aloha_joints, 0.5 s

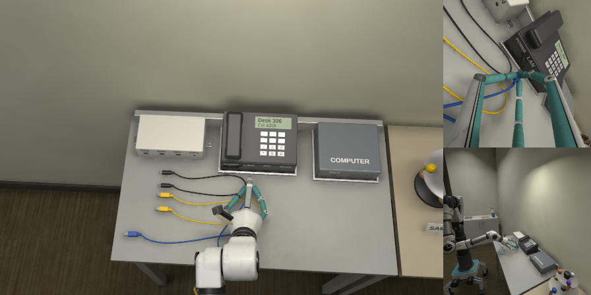R joints 5 25 -12 105 18 -50 71, 669 -288 42, 79 14 -60, 43 -82 38, 8, tips 0 -7 198, 6 4 200, -11 13 200. Torso joints 421. Base. Camera 266 -347 1248, 38 12 -92, 29 -96 -1
[0.083, 0.429, -0.215, 1.834, 0.306, -0.874, 1.243, 0.05, 0.000, -0.007, 0.198, 0.006, 0.004, 0.200, -0.011, 0.013, 0.200, 0.421, 0.000, 0.000, 0.000]

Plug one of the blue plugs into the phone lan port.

[0.085, 0.376, -0.209, 1.814, 0.230, -0.846, 1.266, 0.00, 0.000, 0.005, 0.193, -0.005, -0.001, 0.195, 0.001, 0.000, 0.195, 0.421, 0.000, 0.000, 0.000]
